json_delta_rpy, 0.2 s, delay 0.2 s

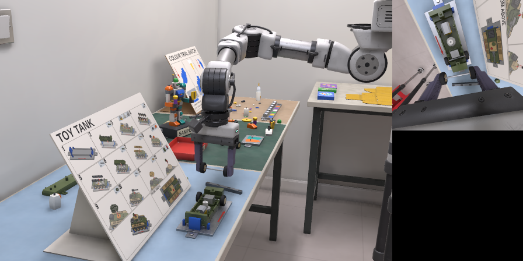R 578 393 101, -1 0 -100, 100 -6 0, 73. Base. Camera 254 1426 520, 33 -90 -28, -94 -34 1

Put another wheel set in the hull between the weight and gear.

{"arm": {"position": {"x": 0.3, "y": 9.1, "z": -17.3}, "rotation": {"roll": -0.3, "pitch": 0.2, "yaw": 0.8}, "grip": 0.62}}
